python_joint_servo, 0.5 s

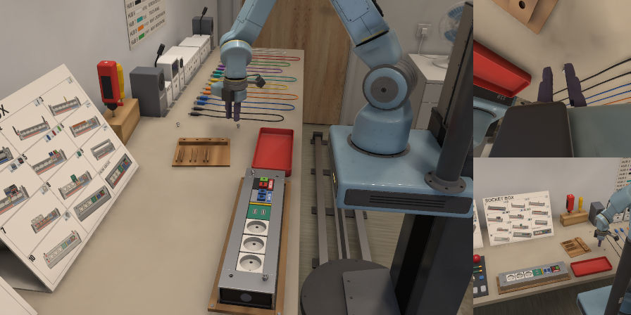R joints 25 32 23 126 -35 31 -47, 462 -47 909, 0 0 -100, 85 -53 0, 18. Torso joints 536. Base. Camera 332 1052 1405, 10 -86 -50, -99 -12 1
arm.servo_j([0.437, 0.556, 0.402, 2.191, -0.604, 0.549, -0.818])
arm.gripper.move(0.018)
torso.move(0.536)
base.move(0.000, 0.000, 0.000)

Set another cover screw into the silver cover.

arm.servo_j([0.510, 0.598, 0.365, 2.215, -0.643, 0.472, -0.879])
